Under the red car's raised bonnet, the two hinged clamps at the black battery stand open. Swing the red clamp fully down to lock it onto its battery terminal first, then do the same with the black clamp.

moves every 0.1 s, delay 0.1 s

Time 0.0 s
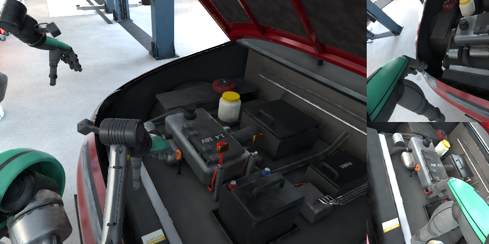C534 R477617362500600500532499595096t515488623i521606624m504606625r487607622l472604602e462631283 L405585433500600499468499405096t515512623i521394624m504394625r487393622l472396602e317564426

hold
Rt507504501i500503499m500501500
Rt537527501i501509496m500509499r500504499
Rt558557487i503525486m500522495r499513495l497504497
Rt550582467i505530479m500539482r497528485l494509493
Rt510587453i505528478m500535479r496531480l490516486
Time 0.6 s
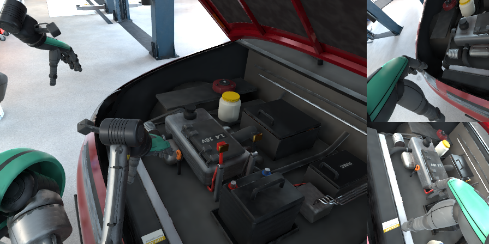C534 R477617362500600501533499595082t565526619i523622617m504623623r487616619l471605602e462631283 L405585433500600499468499405096t515512623i521394624m504394625r487393622l472396602e317564426

Rt485561464i503516485r496521484l491516485
Ri501505495l494508492
Rt488510495i500501499m501500501r499502498
Rt494498506i501490509m501475517r501488510l499499501
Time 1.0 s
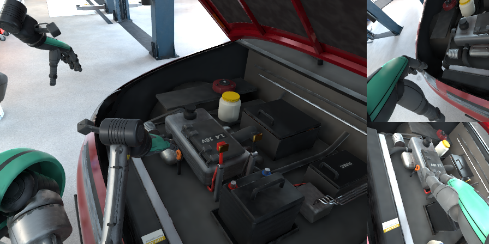C534 R477617362500600500533499595031t561600576i527641600m504651604r483642600l461619591e462631283 L405585433500600499468499405096t515512623i521394624m504394625r487393622l472396602e317564426

Rt491489513i502484513m501418516r504440521l503475513
Rt484483516i502473518m501394475r507402492l512434505
Rt477481511m501423445r506414450l516423471
Rt482489505i501487507m501470450r505458439l510449452
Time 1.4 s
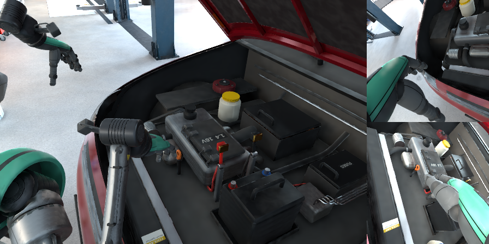C534 R477617362500600500533499595000t546588592i529619617m505551604r487558610l471569604e462631283 L405585433500600499468499405096t515512623i521394624m504394625r487393622l472396602e317564426

Rt490495501i500494503m500496479l507485463
Rt498497501m500500493
Rm500501494l501501495
R503500507500504498500l500501495
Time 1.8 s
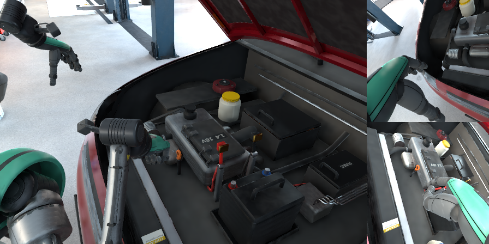C534 R477617362500600501533499595000t533580594i529610621m505540567r490538559l478536559e462631283 L405585433500600499468499405096t515512623i521394624m504394625r487393622l472396602e317564426

R508501518500509496500t500499500m500500498
R512503527500513494500
R514504532500515493500
R515504535501516493500
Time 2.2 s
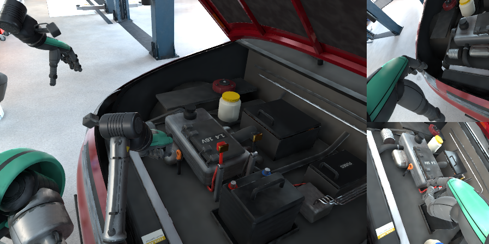C534 R482618370507600500546497589000t533578594i529610621m506540564r490538559l478537554e467625287 L405585433500600499468499405096t515512623i521394624m504394625r487393622l472396602e317564426

R515504536501516492500
R516505535501516492500
R516506535501516492500e524486532
R515506535500516492500e525488538
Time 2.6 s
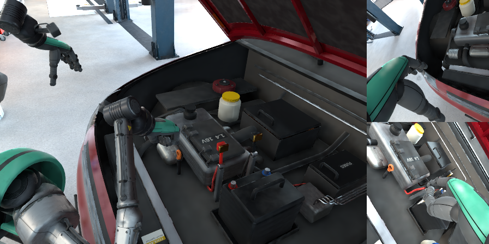C534 R489620386517599498565491575000t533578594i529610621m506540564r490538559l478537554e477618298 L405585433500600499468499405096t515512623i521394624m504394625r487393622l472396602e317564426

R515505535500516492500e523487540
R516506535501516492500e519486540
R516507535501516492500
R516508535501516492500
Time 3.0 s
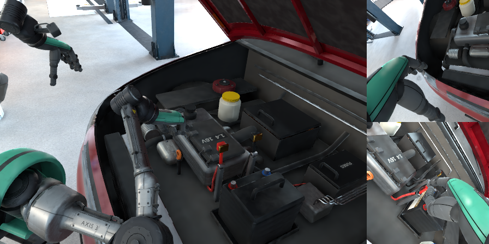C534 R495623401526596493580483558000t533578594i529610621m506540564r490538559l478537554e485612316 L405585433500600499468499405096t515512623i521394624m504394625r487393622l472396602e317564426

R516508535500517492500e511486545
R515508533500516492500e506482543 Le499498499
R513506530501515492500e501483539
R509504520501511494500e500490528
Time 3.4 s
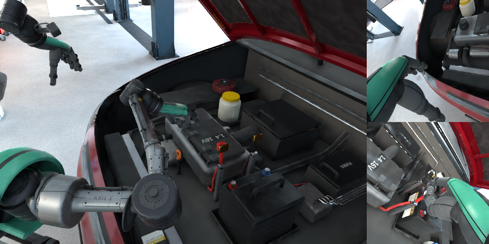C534 R502626416534593486589473537000t533578594i529610621m506540564r490538559l478537554e487605335 L405586433500600499468499405096t515512623i521394624m504394625r487393622l472396602e317564425

R504502509e499495512
hold
hold
hold
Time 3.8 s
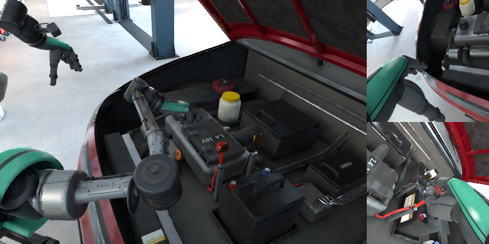C534 R504627420536592485590470531000t533578594i529610621m506540564r490538559l478537554e487604338 L405585433500600499468499405096t515512623i521394624m504394625r487393622l472396602e317563425

hold
R506508499
R512516497
R515522494 L500499499
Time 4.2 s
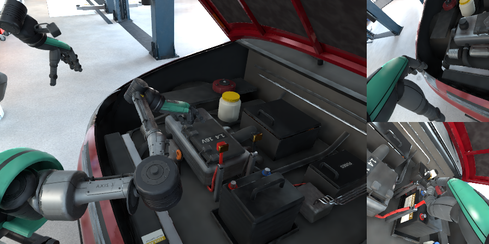C534 R505630419536592485590470531000t533578594i529610621m506540564r490538559l478537554e487605336 L405585433500600499468499405096t515512623i521394624m504394625r487393622l472396602e317563425

R517524493
R518524491500500500500
R518522488
R515516485
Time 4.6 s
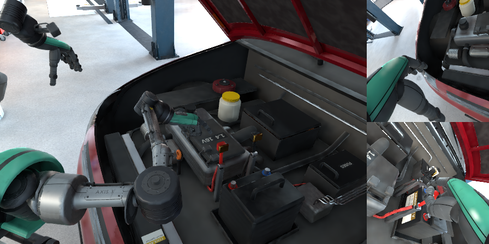C534 R513640416536592484590470531000t533578594i529610621m506540564r490538559l478537554e487609330 L405585433500600499468499405096t515512623i521394624m504394625r487393622l472396602e317563425

R512510484
R510504481
R511499477
R513497470
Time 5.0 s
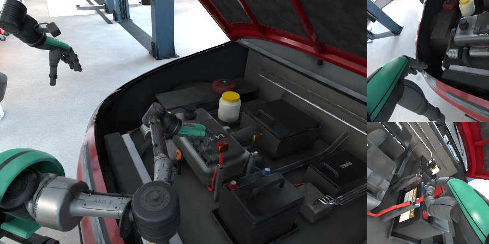C534 R519644409536592484590470531000t533578594i529610621m506540564r490538559l478537554e486613321 L405585433500600499468499405096t515512623i521394624m504394625r487393622l472396602e317563425

R516499464
R518509461
R518519462
R514527468
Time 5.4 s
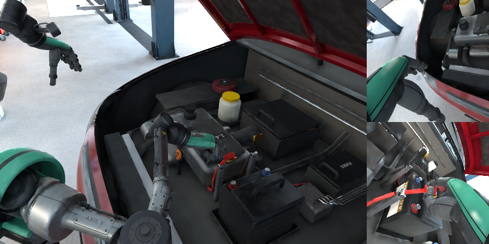C534 R526646393536592484590470531000t533578594i529610621m506540564r490538559l478537554e481620306 L405585433500600499468499405096t515512623i521394624m504394625r487393622l472396602e317563425

R511530477
R506525487
R502518494
R500509498
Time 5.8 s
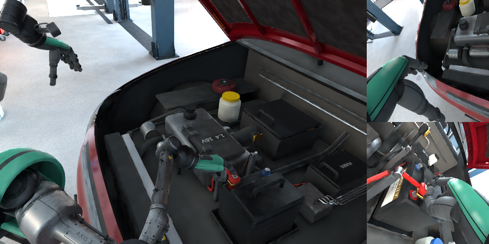C534 R530657385536592484590470531000t533578594i529611621m506540564r490538559l478537554e477623299 L405585433500600499468499405096t515512623i521394624m504394625r487393622l472396602e317563425

hold
Ri500496501
hold
R501501500i501495502
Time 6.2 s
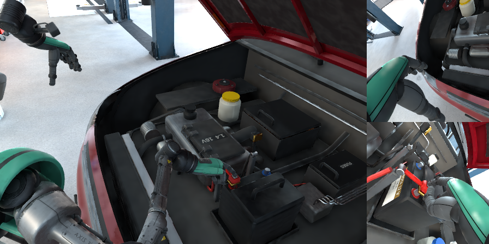C534 R530658384537592485590468531000t533578594i528613620m506540564r490538559l478537554e477623299 L405585433500600499468499405096t515512623i521394624m504394625r487393622l472396602e317563425

R500487503
R500471509
R499463521
R499465530i500501500
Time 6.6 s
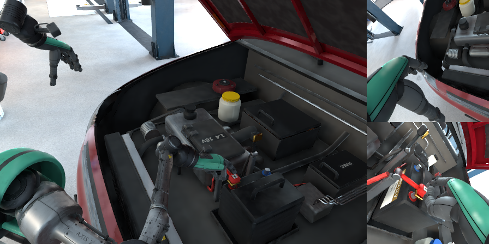C534 R530650387536592485590470531000t533578594i529608622m506540564r490538559l478537554e480621304 L405585433500600499468499405096t515512623i521394624m504394625r487393622l472396602e317563425

R502472538
R505478542
R508484544
R510490545
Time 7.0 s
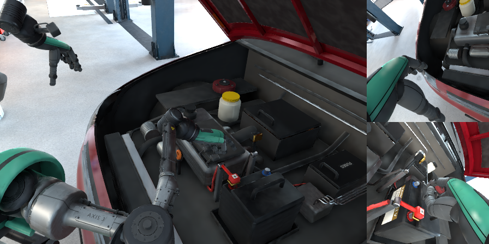C534 R531639404536592484590470531000t533578594i529609622m506540564r490538559l478537554e486612321 L405585433500600499468499405096t515512623i521394624m504394625r487393622l472396602e317563425

R514495545
R519499543e503486543
R524505538e500492540
R527510533e498496535 Le501503501
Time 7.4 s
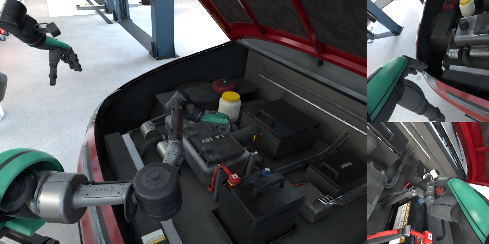C534 R537637421535592484590471531000t533578594i529609622m506540564r490538559l478537554e487606336 L405585433500600499468499405096t515512623i521394624m504394625r487393622l472396602e317564425

R527510520
R524512505
R518511493
R512508486e501500487
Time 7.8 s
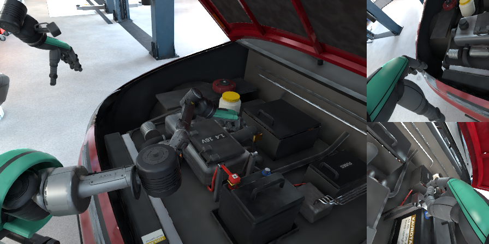C534 R548642431535592484590471531000t533578594i529609622m506540564r490538559l478537554e487605347 L405585433500600499468499405096t515512623i521394624m504394625r487393622l472396602e318564426

R510504480
R510499475
R513499469
R517500464i499501499
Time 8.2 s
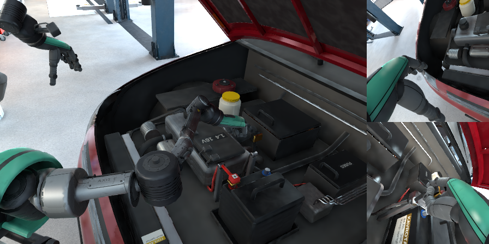C534 R553643422536592485590470532000t533578594i530610621m506540564r490538559l478537554e487606338 L405585433500600499468499405096t515512623i521394624m504394625r487393622l472396602e317564426

R519510461i498501499
R518519461i498500500
R514527468i499500500
R510530477
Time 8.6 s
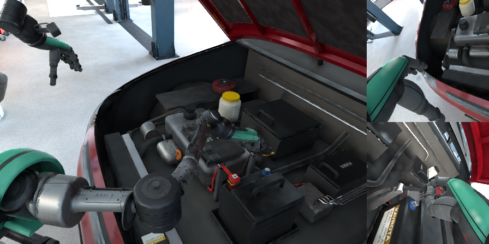C534 R561649406536592484590470531000t533578594i528611621m506540564r490538559l478537554e487611325 L405585433500600499468499405096t515512623i521394624m504394625r487393622l472396602e317564426

R506525487i501499500
R502517494
R500509498
hold
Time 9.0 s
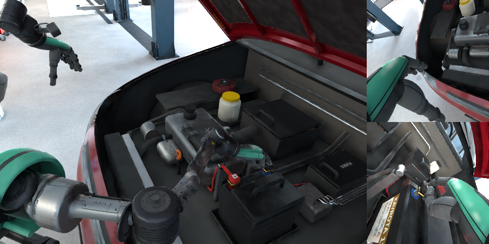C534 R564657401536592485590470531000t533578594i528611620m506540564r490538559l478537554e487613323 L405585433500600499468499405096t515512623i521394624m504394625r487393622l472396602e317564426

Ri501498501
hold
R501500499i501497502
R500486499i501496502
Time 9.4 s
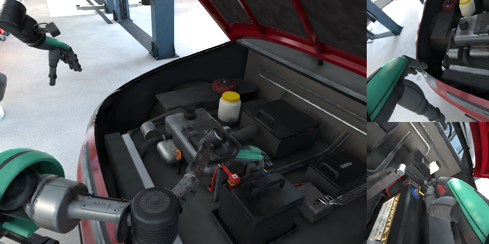C534 R563658401537592485590469531000t533578594i529613620m506540564r490538559l478537554e487613323 L405585433500600499468499405096t515512623i521394624m504394625r487393622l472396602e317564426

R497470498i500495502
R489458497i500498501
R481456494
R474459492i500501499
